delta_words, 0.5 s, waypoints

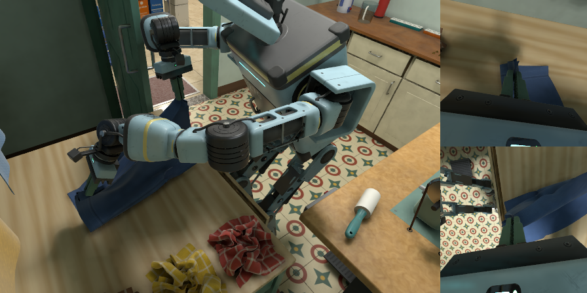R -112 527 817, 17 96 -20, -76 0 -65, 3. L -348 667 524, -46 85 -26, -49 0 87, 5. Base. Camera 974, 3 68 74, 100 -4 0

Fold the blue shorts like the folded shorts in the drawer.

R right 44 up 19 near 47 tipnear 2 cw 1 tipright 3 close 3 L right 20 up 8 near 23 tipaway 1 cw 1 tipright 1 close 5 B500500500
